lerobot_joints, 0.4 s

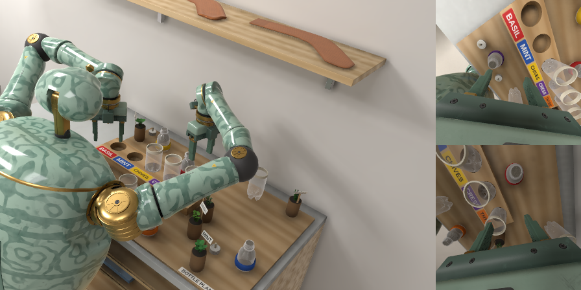R joints 127 33 -93 93 -112 121 -61, 531 -154 169, 0 0 -100, 98 -17 0, 66. L joints 141 33 -95 124 -89 104 103, 367 100 173, 1 0 -100, 73 -69 0, 67. Torso joints 207. Base. Camera -441 -801 929, 73 44 -52, 59 -80 15
{"right_j1.pos": 126.7, "right_j2.pos": 33.1, "right_j3.pos": -93.1, "right_j4.pos": 92.5, "right_j5.pos": -112.4, "right_j6.pos": 121.3, "right_j7.pos": -61.3, "right_grip.pos": 60, "left_j1.pos": 141.1, "left_j2.pos": 33.1, "left_j3.pos": -95.3, "left_j4.pos": 124.4, "left_j5.pos": -88.9, "left_j6.pos": 103.5, "left_j7.pos": 102.7, "left_grip.pos": 61, "t1.pos": 206.7, "forward.pos": 0.0, "left.pos": 0.0, "turn_left.pos": 0.0}

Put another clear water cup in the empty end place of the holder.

{"right_j1.pos": 131.6, "right_j2.pos": 43.3, "right_j3.pos": -101.2, "right_j4.pos": 85.6, "right_j5.pos": -114.0, "right_j6.pos": 123.3, "right_j7.pos": -80.9, "right_grip.pos": 60, "left_j1.pos": 137.2, "left_j2.pos": 11.8, "left_j3.pos": -89.4, "left_j4.pos": 118.0, "left_j5.pos": -88.2, "left_j6.pos": 97.5, "left_j7.pos": 94.5, "left_grip.pos": 61, "t1.pos": 206.7, "forward.pos": -0.1, "left.pos": 0.0, "turn_left.pos": 0.0}
